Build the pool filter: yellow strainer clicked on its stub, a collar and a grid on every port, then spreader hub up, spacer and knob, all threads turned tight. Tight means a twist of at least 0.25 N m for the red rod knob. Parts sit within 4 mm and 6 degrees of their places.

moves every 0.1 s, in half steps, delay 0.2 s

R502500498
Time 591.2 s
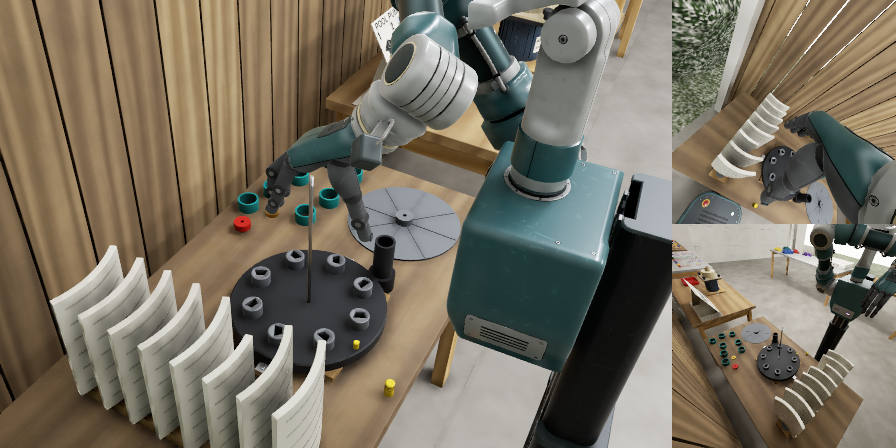C540 R495631404501600500410501544096t515488623i521606624m504606625r487607622l472604602e527578476

hold
Ri501500500r500489501l500498501
Ri502500500m501500500r500458494l502476507
Rm502500500r502437467l506446496
Rm502500500r503451448l507440468
Ri501500500l505464455
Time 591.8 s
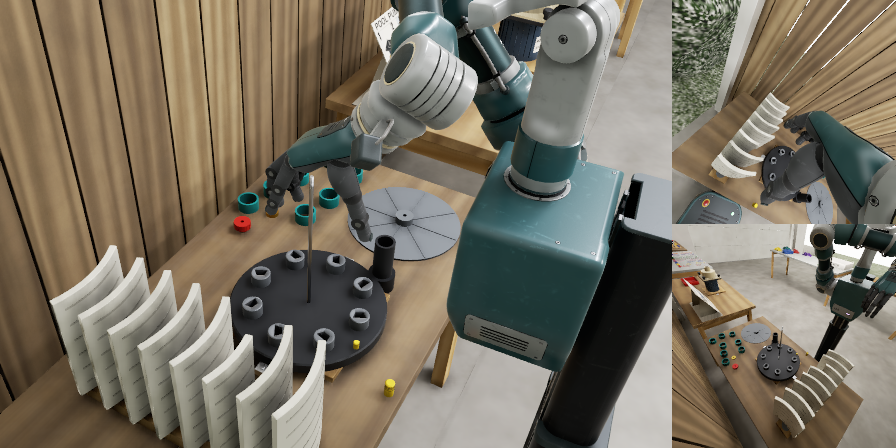C540 R495631404501600500410501544096t515488623i523605624m505606625r487575619l473587608e527578476

Rl501490466
Rl500501485
Ri500498501r500501495
Rt500506501i500491501m500494500l500501497
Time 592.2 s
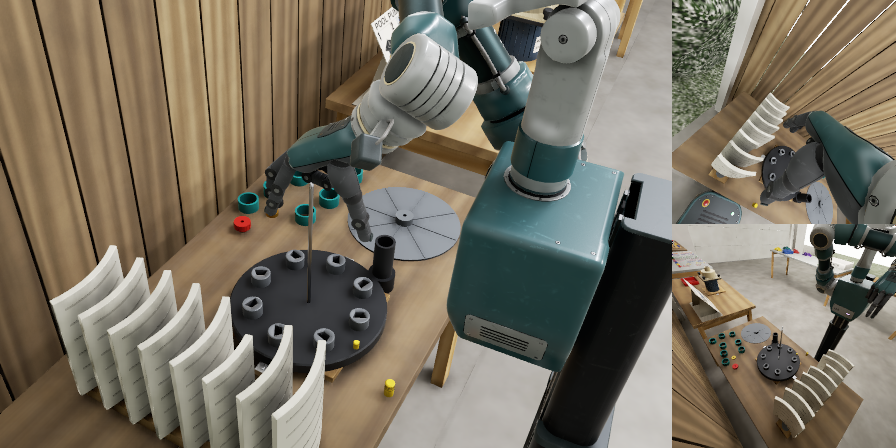C540 R495631404501600500410501544096t515488623i524605624m506606625r490539571l479538564e527578476

R502498498t500511501i500486501m500488500e512492498
Rt500512501i500488500m500488500e514488500
Rt500513500i500490500m500488500
Rt500512500i500489500m500488500
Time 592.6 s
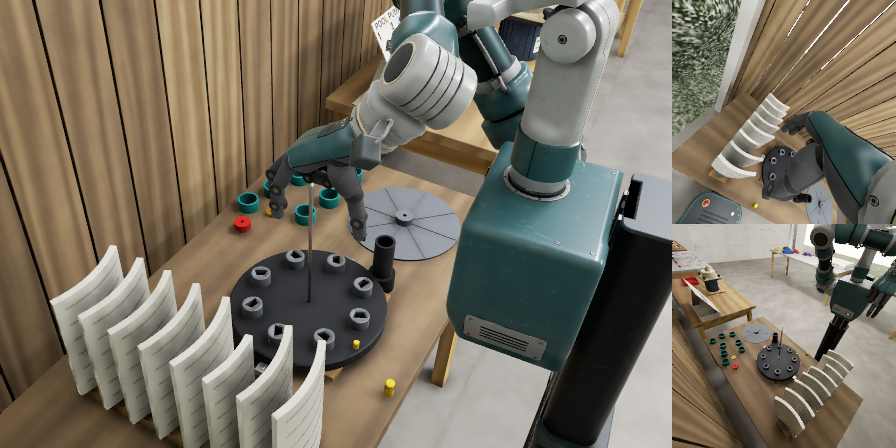C540 R495630404501600500410501544084t515496624i524593626m506597625r490540566l478539560e528577476

R502500498t500513500i500489500m500488500
Rt500512500i500490500m500488500
Rt500507500i500498500m500497500
Rt502526495i499488498m500488497r500500498l501500498
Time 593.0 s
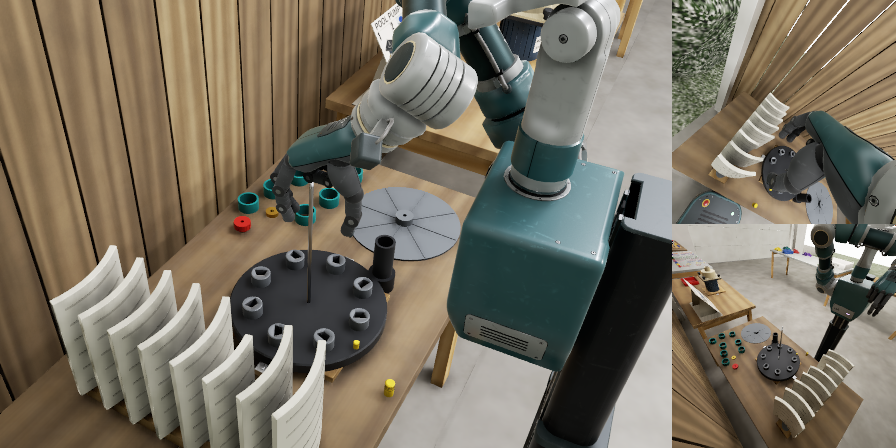C540 R495630404501600500410501544054t515512624i524580626m506582625r490540566l478539559e529576476

R503498495t500501500i500498500m500496500r499500500l501500500
Rt500507499i500494499m500494499r500500499
R503500495t499490502i501504501m500503502r500500501l500500501
Rm500502501
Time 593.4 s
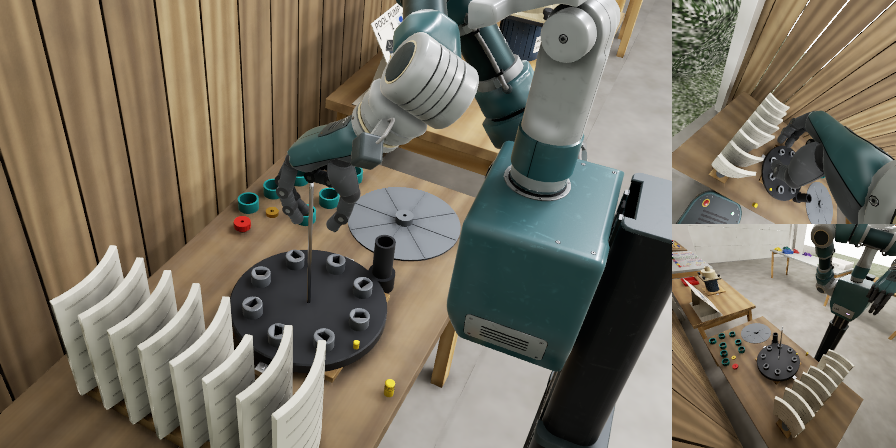C540 R495630404501600500410501544032t516526623i523572625m506573625r490540565l479539559e529576475

hold
Ri500501500
Re480516503
Re464530504
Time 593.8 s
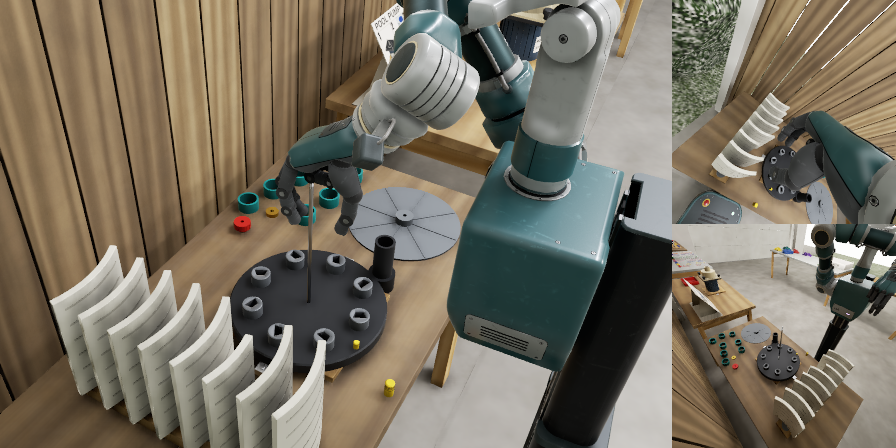C540 R496630404501600500410501544041t515519625i524575626m506575626r490540566l479539559e529576475

Re462532503
hold
hold
hold
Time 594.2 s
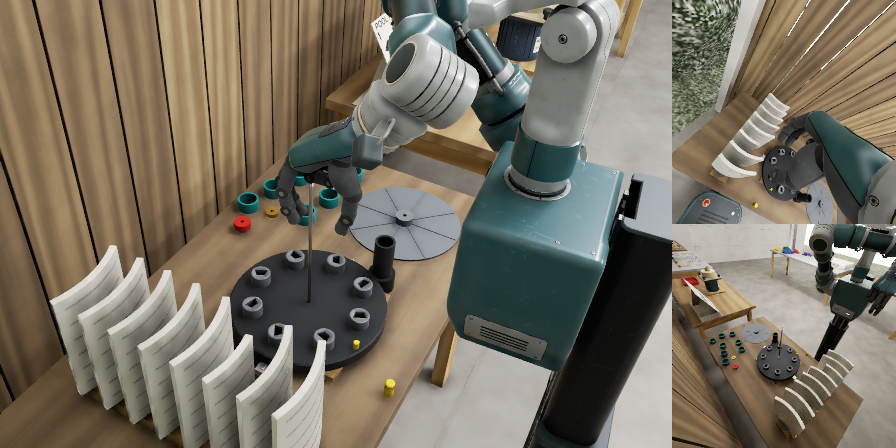C540 R495630404501600500410501544041t515519625i524575626m506575626r490540566l479539559e523581476

B499499501
B497495505
B494487512
B491479520
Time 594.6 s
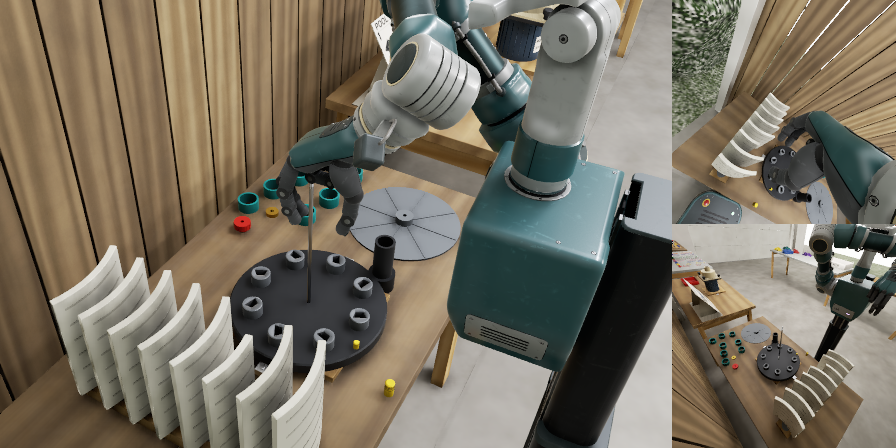C540 R496630403501600500410501543041t515519625i524575626m506575626r490540566l479539559e523581476

R507498505 B488471527
B484464533
B482458539
B480453544
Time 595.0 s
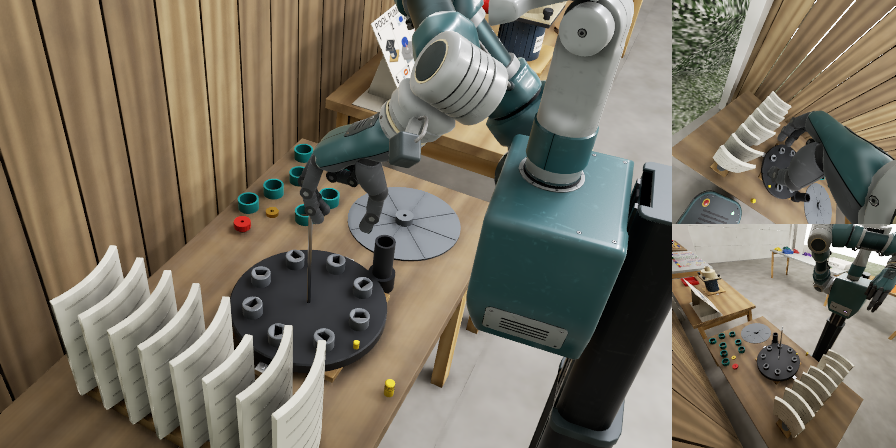C540 R504630405501600500407501538041t515519625i524575626m506575626r490540566l479539559e526581479

B478448548
B477444552
B476441555
B476440557
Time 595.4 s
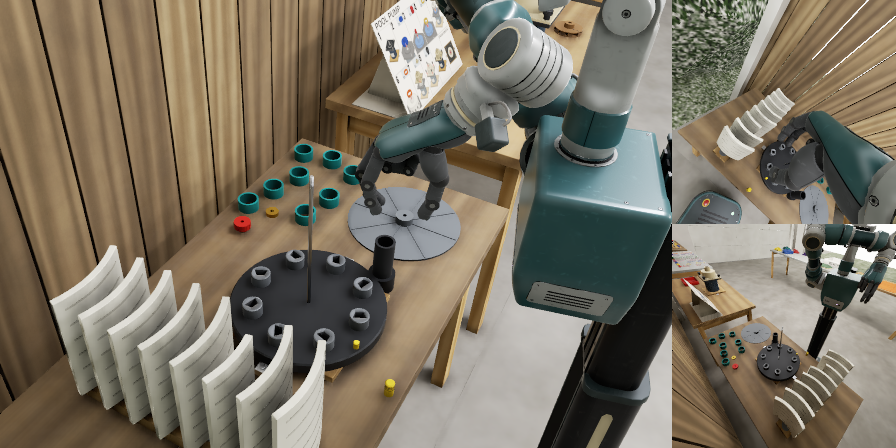C540 R522630412501600500403501525041t515519625i524575626m506575626r490540566l479539559e534581487

B475439557
B475439557
B475440556
B476442554
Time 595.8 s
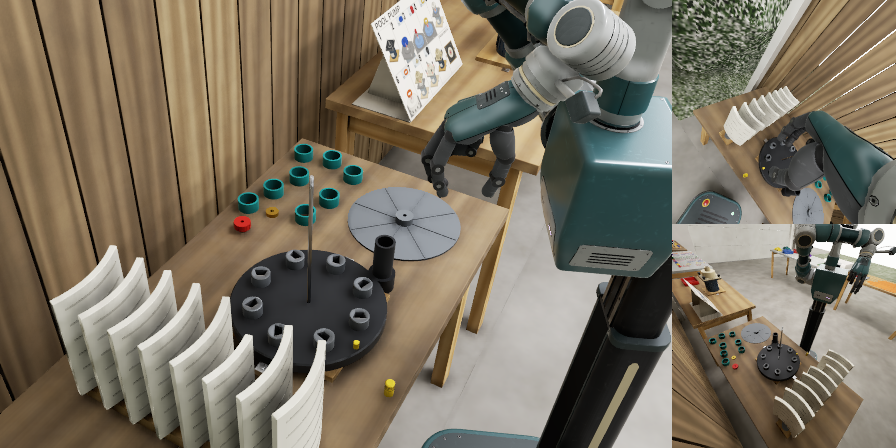C540 R543630423501600500400501508041t515519625i524575626m506575626r490540566l479539559e542581498

B477446551
B479450548
B481455543
B483460537
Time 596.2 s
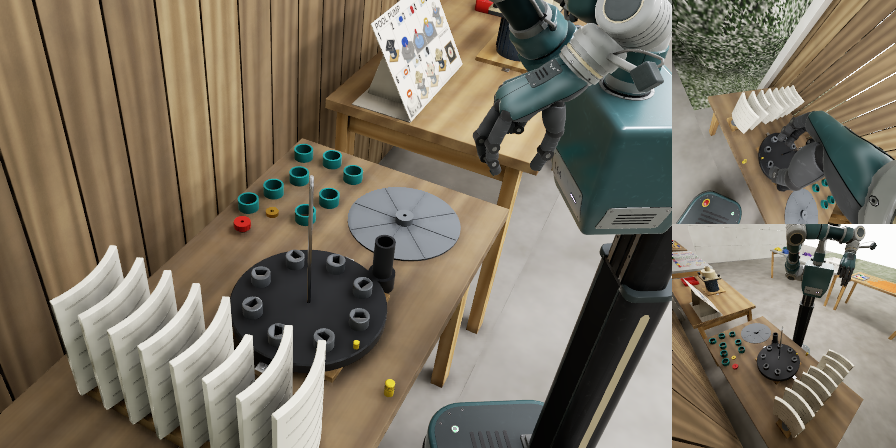C540 R561630437501600500400501493041t515519625i524575626m506575626r490540566l479539559e548581511

B486467531
B489474525
B492482518
B495489510
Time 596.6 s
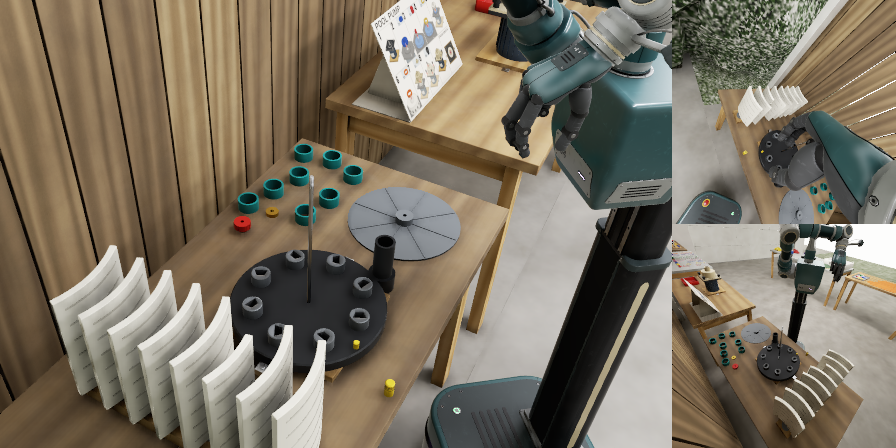C540 R572630447501600500402501482041t515519625i524575626m506575626r490540566l479539559e551581520

hold
hold
hold
hold
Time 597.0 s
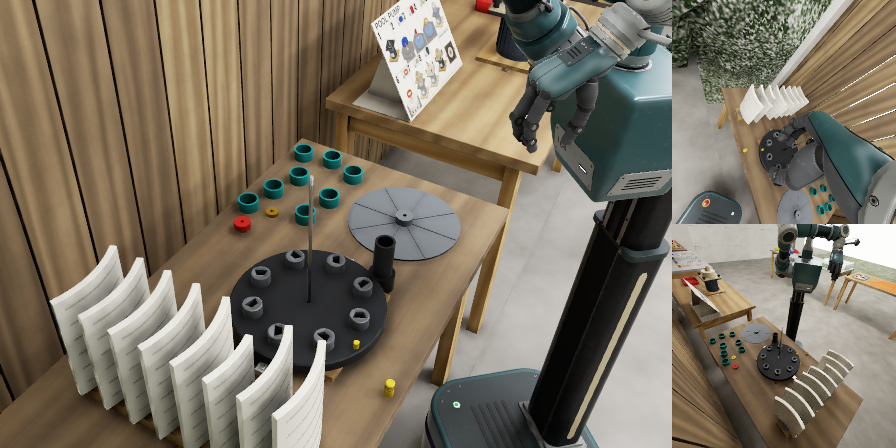C540 R574630450501600501402501480041t515519625i524575626m506575626r490540566l479539559e551581523

hold
hold
hold
hold
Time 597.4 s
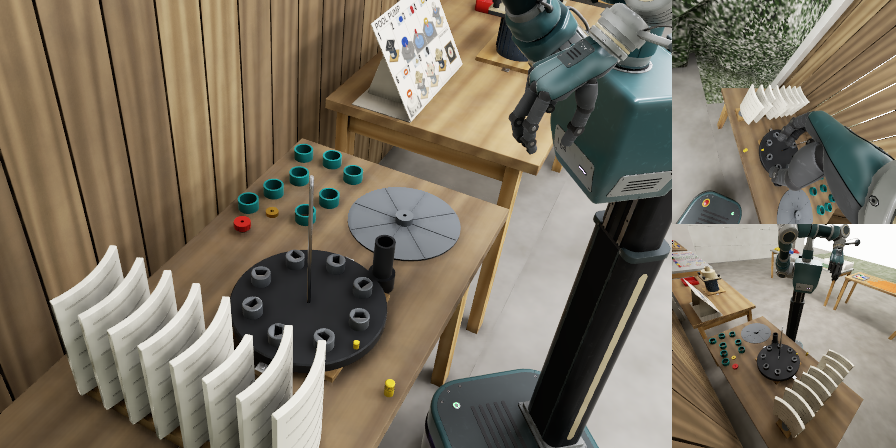C540 R574630449501600501402501480041t515519625i524575626m506575626r490540566l479539559e551581523

hold
R504502499500500498500
R506508497499502492500
R509516494497506484500e488510502
R515528491495510472500e484514503
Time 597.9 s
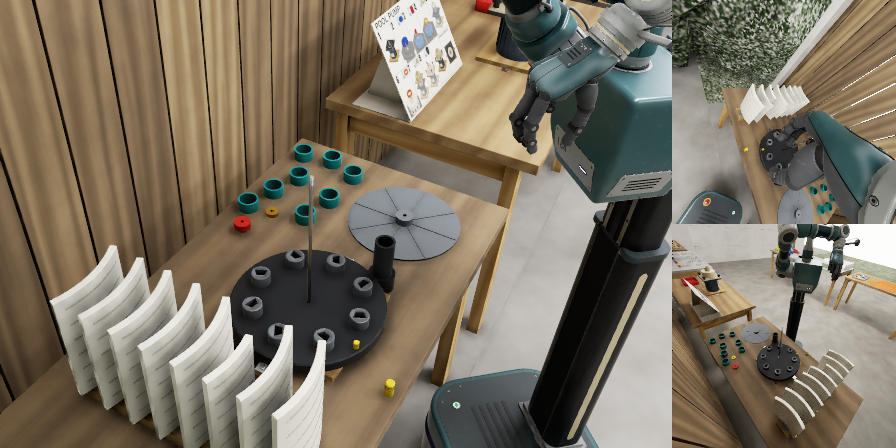C540 R574631449502600500402502480041t515519625i524575626m506575626r490540566l479539559e551581523

R522536488491514461500e477522506
R530540485489520449500e468530506
R537542481491526439500e463538507
R542540476491534428500e459544507
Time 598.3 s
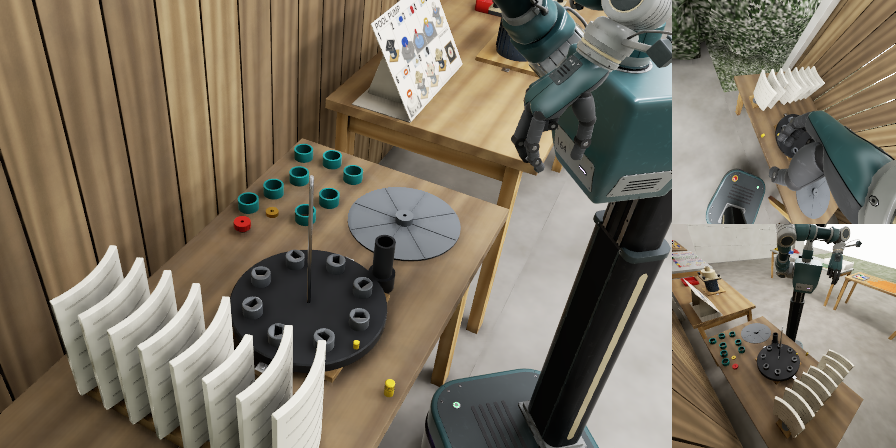C540 R578637447525597494404524487041t515519625i524575626m506575626r490540566l479539559e548584524

R548534471492544420500e455552510
R547522465496554411500e451560513
R541510458501564402500e451568513
R527498448508572395500e452576517
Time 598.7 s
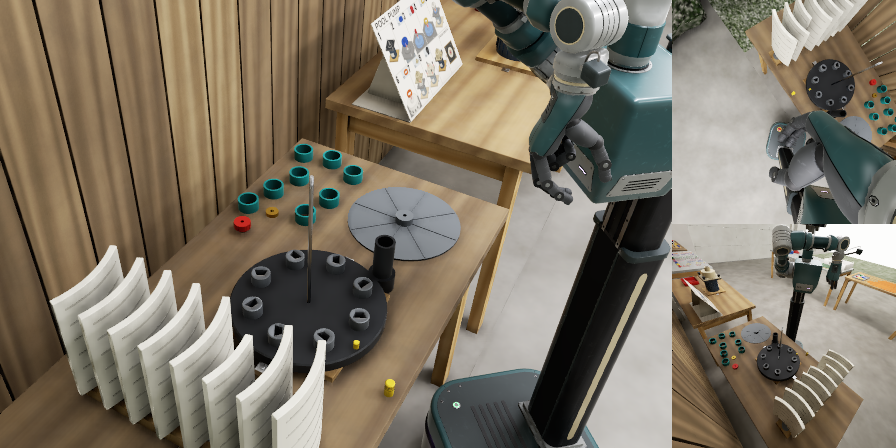C540 R589644441567570475429570509041t515519625i524575626m506575626r490540566l479539559e539593525

R510490441517580389500e453584519
R484488432526586384500e456590518
R453496427536590380500e461594521
R422514425545592376500e466600524
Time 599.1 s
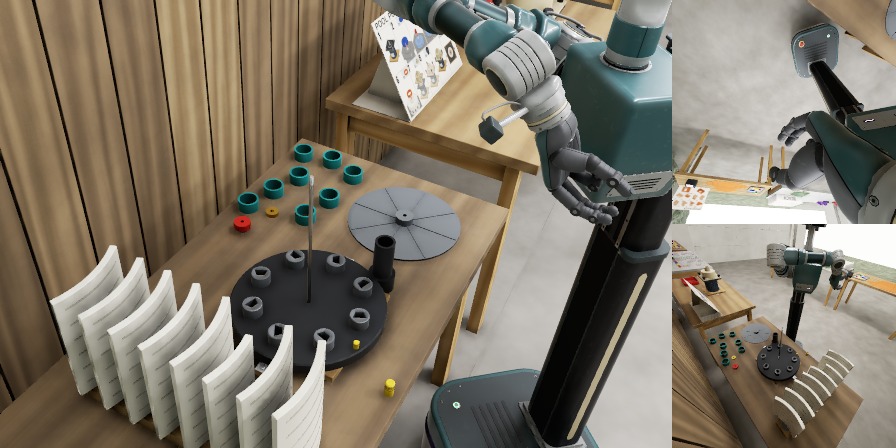C540 R593641428575515436510593534041t515519625i524575626m506575626r490540566l479539559e530608528

R396540429553594373500e472604525
R377574438560592371500e479604528
R368612456565590373500
R370648476569588374500
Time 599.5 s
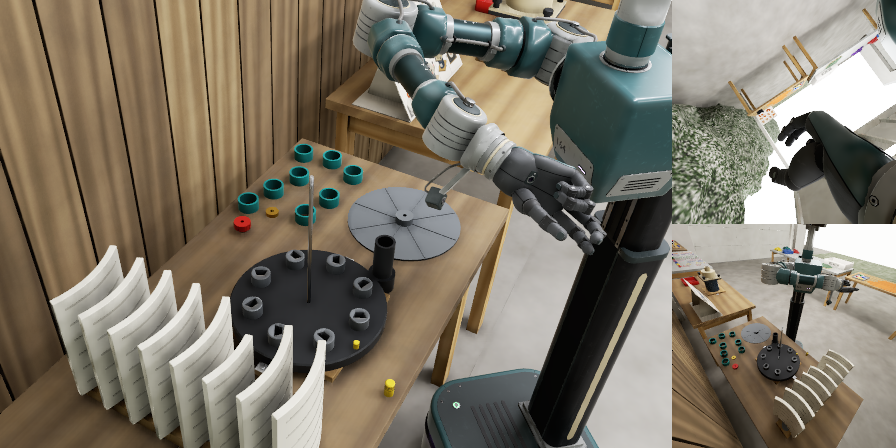C540 R573646412519499402594530518041t515519625i524575626m506575626r490540566l479539559e523628532

R384678500570584378500
R407700523571580384500
R427704545566576401500
R438690564560570428500
